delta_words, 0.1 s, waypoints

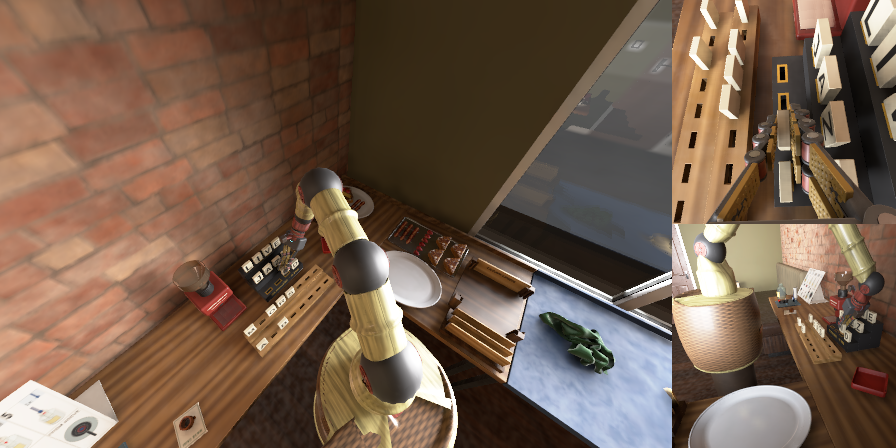R -239 933 530, -38 79 -48, -78 1 63, 13. Base. Camera 1046, 0 76 65, 100 0 0

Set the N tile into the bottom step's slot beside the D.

R down 8 near 1 tipaway 1 close 13 B501500500
